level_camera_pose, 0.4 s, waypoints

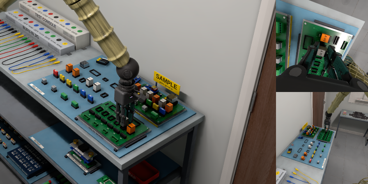R 9 1067 1390, -1 100 -1, -73 -1 -69, 27. Base. Camera 1147, 3 56 83, 100 -6 0
R502767598499600499427499431027 B500500500

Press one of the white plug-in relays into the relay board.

R502769598499600499427499431000
